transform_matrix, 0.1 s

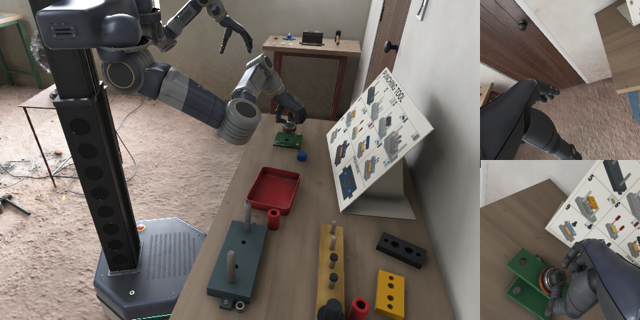R 565 -41 888, 0 1 -100, 96 -29 0, 17, tips 17 25 107, 17 70 108, 6 43 74, -10 40 65, -22 39 59. L 425 337 1053, 0 0 -100, -100 0 0, 96, tips 15 12 123, 21 -106 124, 4 -106 125, -13 -107 122, -28 -104 102. Base. Camera 227 -1031 1425, 13 82 -55, 99 -15 0
right matrix: 0.286 0.958 0.003 0.565 0.958 -0.286 0.007 -0.041 0.008 0.001 -1.000 0.888; gripper: 0.017; thumb: 0.017 0.025 0.107; index: 0.017 0.070 0.108; middle: 0.006 0.043 0.074; ring: -0.010 0.040 0.065; little: -0.022 0.039 0.059
left matrix: 0.000 -1.000 -0.003 0.425 -1.000 0.000 -0.003 0.337 0.003 0.003 -1.000 1.053; gripper: 0.096; thumb: 0.015 0.012 0.123; index: 0.021 -0.106 0.124; middle: 0.004 -0.106 0.125; ring: -0.013 -0.107 0.122; little: -0.028 -0.104 0.102
base: 0.000 0.000 0.000

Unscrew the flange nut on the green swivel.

right matrix: 0.677 0.736 -0.004 0.563 0.736 -0.677 0.003 -0.041 0.000 -0.005 -1.000 0.888; index: 0.017 0.070 0.107; middle: 0.006 0.043 0.073; little: -0.021 0.039 0.059
left matrix: 0.000 -1.000 -0.002 0.425 -1.000 0.000 -0.002 0.337 0.002 0.002 -1.000 1.052
